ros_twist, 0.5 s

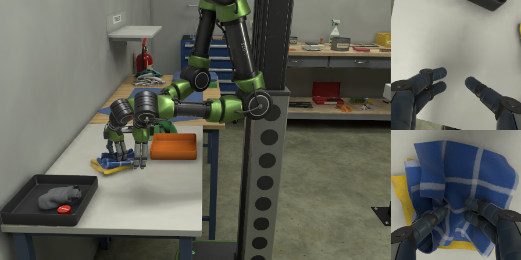R 469 -29 26, -1 1 -100, -71 71 1, 24, tips 0 -21 146, 12 20 147, -12 20 146. L 337 207 132, 12 0 -99, 24 -97 3, 26, tips 0 22 146, 12 -22 147, -12 -21 147. Base. Camera 141 1305 686, 0 -93 -37, -100 -1 1

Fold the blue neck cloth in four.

right_twist: {linear: {x: -0.001, y: 0.002, z: 0.002}, angular: {x: 0.00, y: -0.01, z: 0.02}}
right_gripper: {position: 0.026}
right_thumb: {thumb_x: 0.000, thumb_y: 0.000, thumb_z: -0.002}
right_index: {index_x: 0.000, index_y: 0.000, index_z: 0.000}
right_middle: {middle_x: 0.000, middle_y: 0.000, middle_z: 0.000}
left_twist: {linear: {x: 0.000, y: 0.000, z: 0.000}, angular: {x: 0.00, y: 0.00, z: 0.00}}
left_gripper: {position: 0.026}
left_thumb: {thumb_x: 0.000, thumb_y: 0.000, thumb_z: 0.000}
left_index: {index_x: 0.000, index_y: 0.000, index_z: 0.000}
left_middle: {middle_x: 0.000, middle_y: 0.000, middle_z: 0.000}
cmd_vel: {linear: {x: 0.000, y: 0.000}, angular: {z: 0.000}}
